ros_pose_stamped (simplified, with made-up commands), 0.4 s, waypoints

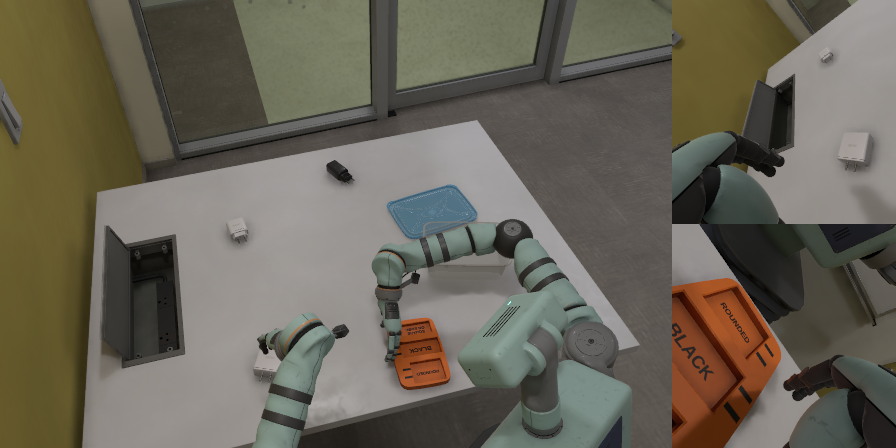R 517 -72 49, 14 17 -98, -79 61 0, 81, tips 13 -10 103, 18 89 104, 3 90 105. L 511 231 301, 0 0 -100, -100 0 0, 81, tips 13 10 103, 18 -89 104, 3 -90 105. Base. Camera -70 602 1316, 53 -48 -69, -71 -70 -5
right_pose: {position: {x: 0.5169, y: -0.0720, z: 0.0487}, orientation: {x: -0.441, y: 0.891, z: 0.048, w: 0.100}}
right_gripper: {position: 0.0806}
right_thumb: {thumb_x: 0.0126, thumb_y: -0.0103, thumb_z: 0.1033}
right_index: {index_x: 0.0178, index_y: 0.0890, index_z: 0.1043}
right_middle: {middle_x: 0.0034, middle_y: 0.0896, middle_z: 0.1053}
left_pose: {position: {x: 0.5113, y: 0.2313, z: 0.3009}, orientation: {x: 0.707, y: -0.707, z: 0.000, w: 0.002}}
left_gripper: {position: 0.0806}
left_thumb: {thumb_x: 0.0127, thumb_y: 0.0103, thumb_z: 0.1033}
left_index: {index_x: 0.0178, index_y: -0.0890, index_z: 0.1043}
left_middle: {middle_x: 0.0034, middle_y: -0.0895, middle_z: 0.1052}
base: {forward: 0.0000, left: 0.0000, turn_left: 0.000}

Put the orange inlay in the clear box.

right_pose: {position: {x: 0.4616, y: -0.1294, z: 0.0487}, orientation: {x: -0.447, y: 0.888, z: 0.052, w: 0.098}}
left_pose: {position: {x: 0.5107, y: 0.2304, z: 0.3014}, orientation: {x: 0.707, y: -0.707, z: -0.001, w: 0.001}}
base: {forward: -0.0001, left: 0.0000, turn_left: 0.000}
